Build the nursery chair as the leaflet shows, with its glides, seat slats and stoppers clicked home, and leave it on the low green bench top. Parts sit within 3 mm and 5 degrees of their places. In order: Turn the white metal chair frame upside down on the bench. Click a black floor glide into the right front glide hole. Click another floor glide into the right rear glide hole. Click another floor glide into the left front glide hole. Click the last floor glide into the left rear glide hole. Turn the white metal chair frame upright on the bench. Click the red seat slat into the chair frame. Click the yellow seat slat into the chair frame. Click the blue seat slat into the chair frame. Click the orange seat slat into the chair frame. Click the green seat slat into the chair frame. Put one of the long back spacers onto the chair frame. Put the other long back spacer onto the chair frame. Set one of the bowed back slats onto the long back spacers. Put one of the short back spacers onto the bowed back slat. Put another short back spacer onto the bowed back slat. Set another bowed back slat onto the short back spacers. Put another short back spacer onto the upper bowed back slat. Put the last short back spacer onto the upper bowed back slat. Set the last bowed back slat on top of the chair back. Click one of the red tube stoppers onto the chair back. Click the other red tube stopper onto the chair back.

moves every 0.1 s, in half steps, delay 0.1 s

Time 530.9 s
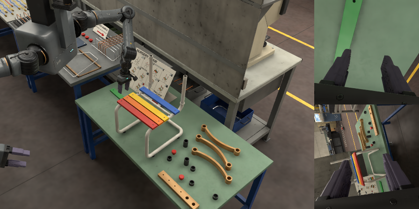C541 R357789488589543518461590479056e269732551 L447866703492599493430489429054e451751766

L496592566509514489500e475554517
L496588557508514491500
L498580544505510492500
L502564523503506495500
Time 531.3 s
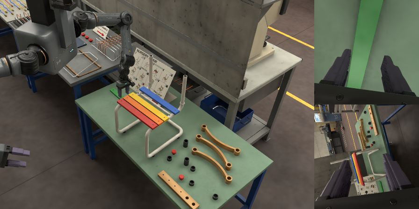C541 R357789488589543518461590479056e269732551 L446886716498600500423499436054e447761768

L500548507
L500526500
hold
hold
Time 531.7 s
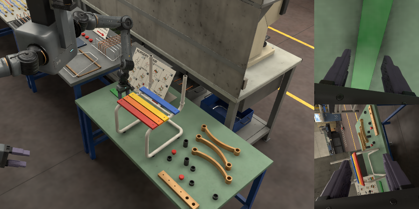C541 R357789488589543518461590479056e269732551 L446893717499600500422499437054e448765765

hold
L501510498499500497500
L501520498499500497460
L500516500498500499460
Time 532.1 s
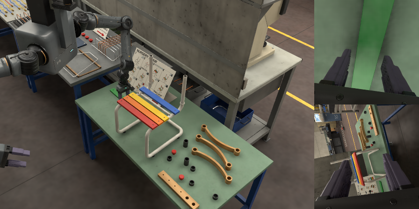C541 R357790488589543518461590479056e269732551 L446895716500600500423500437054e448766764

L500504500500500500460
hold
L501500498500500500460
L501500498500500500490
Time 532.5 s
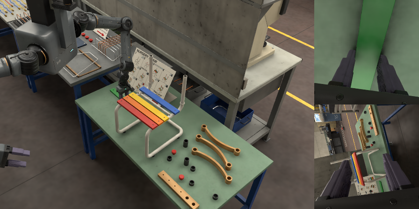C541 R357790488589543518461590479056e269732551 L446895716500600500422500437040e448766764

L500500500500500500490
L500500500500500500490
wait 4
L500476500
L498448499497498501500
L494422494490498508500
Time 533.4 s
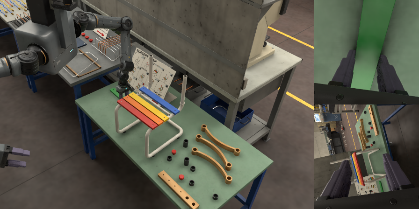C541 R357789488589543518461590479056e269732551 L446891716500600500423500437040e447763767

L487406487482498517500
L482392476474496526500e467438555
L477384466468496532500
L477382459468496532500
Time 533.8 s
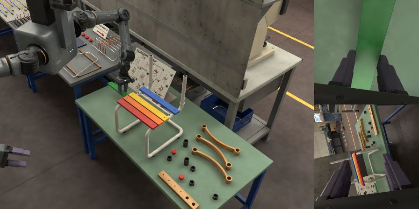C541 R357789488589543518461590479056e269732551 L443870712486598484426479436040e439751780

L478384453471496531500
L484386444473496528500
L488388440475496524500
L492390435478496524500
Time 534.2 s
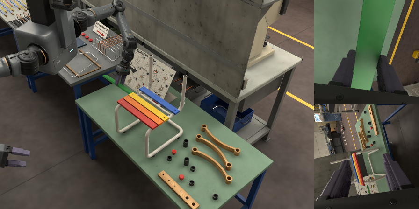C541 R357789488589543518461590479056e269732551 L438844702467587463435451442040e433745785

L497394431480496520500
L503398426484498518500
L506404421486498515500e533482478
L515410414488498511500
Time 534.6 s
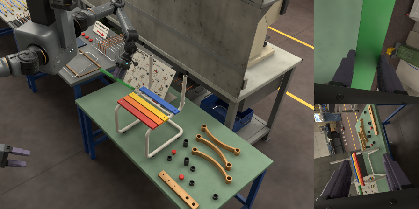C541 R357790488589543518461590479056e269732551 L438821686457576451445435448040e437742783

L520416413493498507500
L530426410
L539436406503500499500
L549450405508500495500e567472410
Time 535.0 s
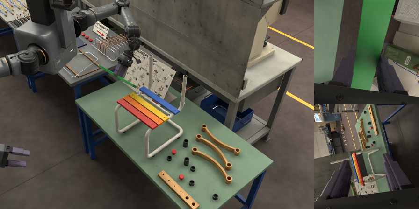C541 R357790488589543518461590479056e269732551 L443804667454572448448431450040e449737770

L561462406511500490500e565464399
L573484412518500483500e560460384
L584502418522500476500e549456372
L592522431526500474500
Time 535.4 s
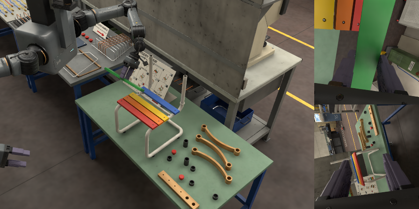C541 R357790488589543518461590479056e269732551 L458798646461581457442442443040e462729744

L599538442530502472500
L602554456532502468500
L603564469533502467500
L599568483533502467500
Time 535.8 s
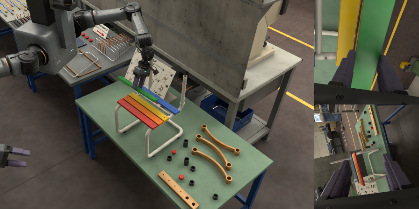C541 R357789488589543518461590479056e269732551 L479807634479595478432470433040e466724714

L592566490531502470500
L572554496522502476500
L549538501515502484500
L527522506509502489500
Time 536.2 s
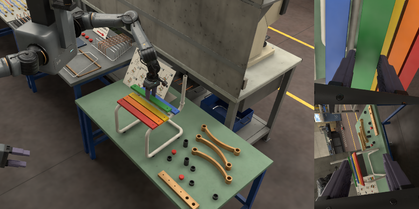C541 R357789488589543518461590479056e269732551 L496819631498600497428496431040e463727693

hold
hold
hold
L500510500501500503500
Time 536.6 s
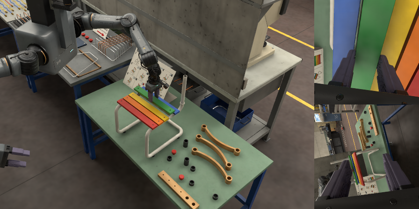C541 R357790488589543518461590479056e269732551 L498821632501600500427501431040e463727693

L499520502
L499522502
L502516501
L500514500
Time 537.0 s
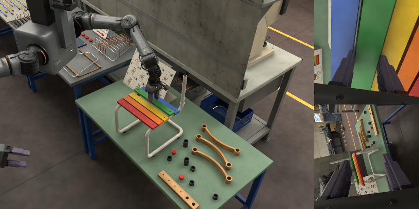C541 R357789488589543518461590479056e269732551 L498825632500600500427500431040e463730691

L500512500
hold
L500502500
hold
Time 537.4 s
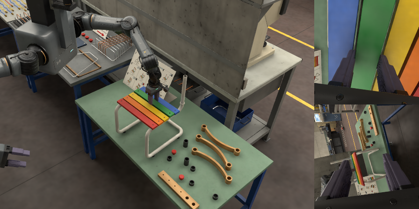C541 R357789488589543518461590479056e269732551 L498827632500600500427500431040e463731691

hold
L500500500500500500514
L500498500500500500506
hold
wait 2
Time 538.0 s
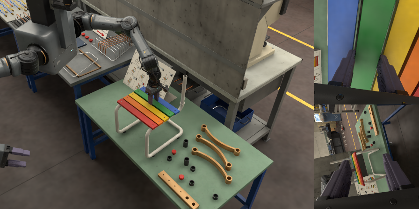C541 R357789488589543518461590479056e269732551 L498827632500600500427500431053e463731691

hold
hold
L500494500
L500490500500500500470
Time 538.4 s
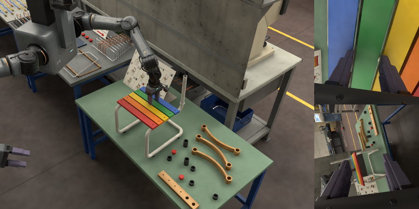C541 R357789488589543518461590479056e269732551 L498826632500600500427500431046e463730691

L500492500
hold
L500500500
hold
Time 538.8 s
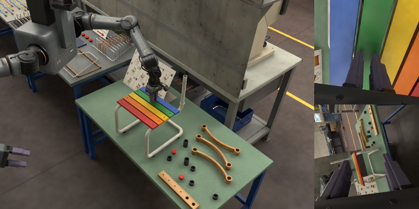C541 R357789488589543518461590479056e269732551 L498825632500600500427500431016e463730692

L500508500
L500516500
L500518500
L500516500
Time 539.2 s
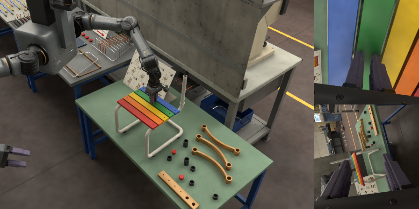C541 R357789488589543518461590479056e269732551 L498827632500600500427500431016e463731691

hold
hold
L499492502500500500539
L501466503499500502500e499470509
L503440509490498501500e506456542
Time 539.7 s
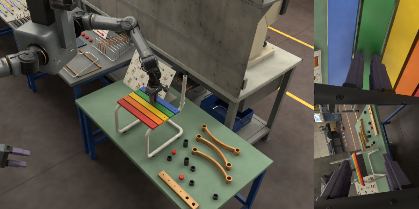C541 R357790488589543518461590479056e269732551 L498826632500600500427500431016e463728692

L508432517483496501500e513464575
L510448525477496502500e515480588
L508468522479496503500
L503486514486496503500
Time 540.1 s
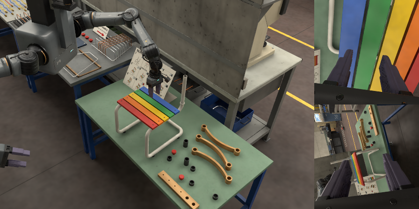C541 R357790488589543518461590479056e269732551 L500814636499599487429490430055e465723709

hold
hold
hold
B500500501
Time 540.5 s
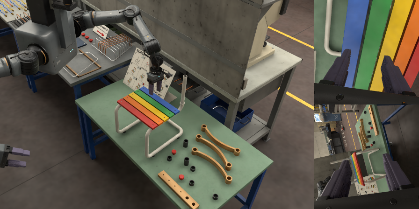C541 R357789488589543518461590479056e269732551 L500812637498598482430486430055e466723711

B503498505
B508495514
B513491525
B518488535
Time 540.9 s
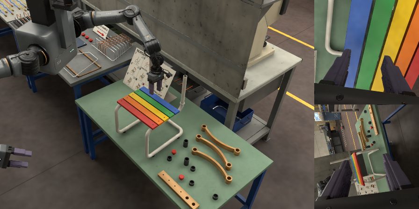C541 R363790486588543520461590478056e276732545 L502813640499598483432486428055e466723713

B523485544
B528482552
B532479559
B535478565
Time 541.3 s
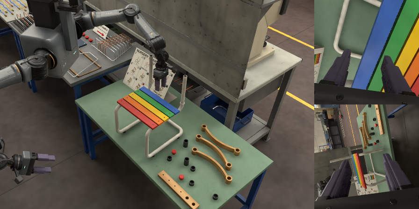C541 R397790480584543533465590473056e304732523 L512813651501598482443486419055e465723719

B537477570
B539476575
B541475577
B542474579
